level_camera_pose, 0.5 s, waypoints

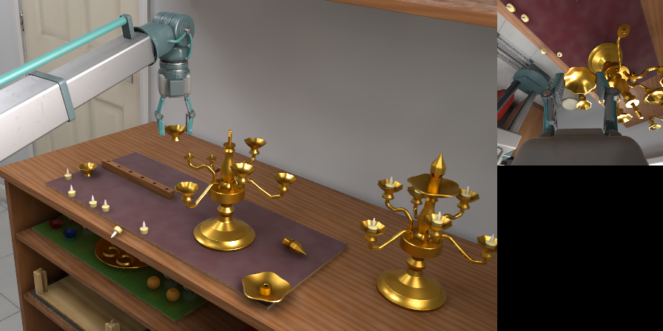R -140 459 1214, 3 100 0, 97 -3 24, 51. Base. Camera 721, 3 41 91, 100 -7 0
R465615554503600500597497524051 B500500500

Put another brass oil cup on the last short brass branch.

R474610546504600499598497521041
